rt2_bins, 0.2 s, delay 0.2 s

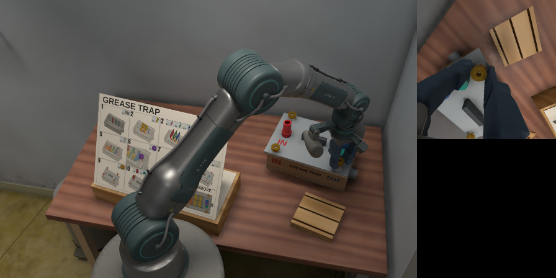R 230 -574 158, 1 0 -100, -10 100 0, 27. Base. Camera -573 -78 1197, 69 -10 -72, -20 -98 -6

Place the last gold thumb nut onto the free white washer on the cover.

0 128 128 128 128 128 128 196 128 128 128
